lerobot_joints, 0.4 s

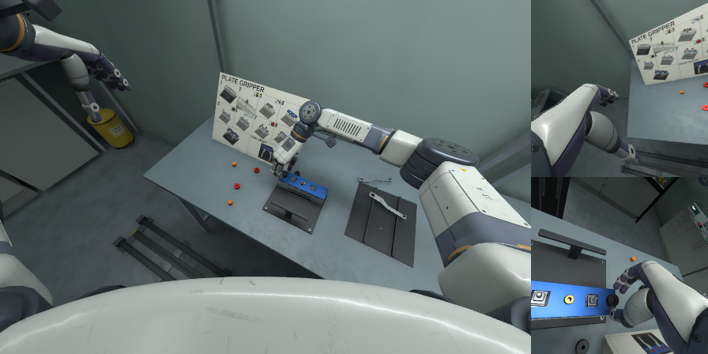R joints 71 27 -83 74 111 -79 -85, 524 -66 96, 1 0 -100, -59 81 -1, 31, tips 15 24 124, 24 70 126, 7 70 126, -10 40 66, -21 39 59. L joints 64 59 -18 119 70 -113 37, 472 336 413, 0 0 -100, -100 0 0, 96, tips 15 12 123, 21 -106 124, 4 -106 125, -13 -107 122, -28 -104 102. Torso joints 775. Camera 123 1 626, 58 1 -82, 1 -100 0
{"right_j1.pos": 71.4, "right_j2.pos": 26.9, "right_j3.pos": -82.7, "right_j4.pos": 74.4, "right_j5.pos": 111.1, "right_j6.pos": -78.8, "right_j7.pos": -84.7, "right_grip.pos": 33, "right_thumb_x.pos": 15.0, "right_thumb_y.pos": 23.8, "right_thumb_z.pos": 124.5, "right_index_x.pos": 23.6, "right_index_y.pos": 70.2, "right_index_z.pos": 125.6, "right_middle_x.pos": 6.7, "right_middle_y.pos": 70.3, "right_middle_z.pos": 125.5, "right_ring_x.pos": -10.3, "right_ring_y.pos": 40.1, "right_ring_z.pos": 65.7, "right_little_x.pos": -21.2, "right_little_y.pos": 39.1, "right_little_z.pos": 59.4, "left_j1.pos": 63.7, "left_j2.pos": 59.3, "left_j3.pos": -18.0, "left_j4.pos": 118.7, "left_j5.pos": 70.4, "left_j6.pos": -112.8, "left_j7.pos": 36.7, "left_grip.pos": 100, "left_thumb_x.pos": 15.0, "left_thumb_y.pos": 12.0, "left_thumb_z.pos": 123.1, "left_index_x.pos": 21.1, "left_index_y.pos": -105.7, "left_index_z.pos": 124.2, "left_middle_x.pos": 4.0, "left_middle_y.pos": -106.2, "left_middle_z.pos": 125.3, "left_ring_x.pos": -12.6, "left_ring_y.pos": -106.9, "left_ring_z.pos": 121.5, "left_little_x.pos": -28.1, "left_little_y.pos": -104.4, "left_little_z.pos": 102.2, "t1.pos": 775.5}

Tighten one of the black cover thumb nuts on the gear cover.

{"right_j1.pos": 75.4, "right_j2.pos": 12.4, "right_j3.pos": -89.4, "right_j4.pos": 57.7, "right_j5.pos": 108.8, "right_j6.pos": -102.1, "right_j7.pos": -124.6, "right_grip.pos": 33, "right_thumb_x.pos": 15.2, "right_thumb_y.pos": 23.2, "right_thumb_z.pos": 124.5, "right_index_x.pos": 23.5, "right_index_y.pos": 70.8, "right_index_z.pos": 125.6, "right_middle_x.pos": 6.8, "right_middle_y.pos": 70.7, "right_middle_z.pos": 125.5, "right_ring_x.pos": -10.3, "right_ring_y.pos": 39.9, "right_ring_z.pos": 65.6, "right_little_x.pos": -21.7, "right_little_y.pos": 39.5, "right_little_z.pos": 59.3, "left_j1.pos": 63.6, "left_j2.pos": 59.3, "left_j3.pos": -17.9, "left_j4.pos": 118.8, "left_j5.pos": 70.4, "left_j6.pos": -112.7, "left_j7.pos": 36.8, "left_grip.pos": 100, "left_thumb_x.pos": 15.0, "left_thumb_y.pos": 12.0, "left_thumb_z.pos": 123.1, "left_index_x.pos": 21.1, "left_index_y.pos": -105.7, "left_index_z.pos": 124.2, "left_middle_x.pos": 4.0, "left_middle_y.pos": -106.2, "left_middle_z.pos": 125.3, "left_ring_x.pos": -12.6, "left_ring_y.pos": -106.9, "left_ring_z.pos": 121.5, "left_little_x.pos": -28.1, "left_little_y.pos": -104.4, "left_little_z.pos": 102.2, "t1.pos": 776.4}
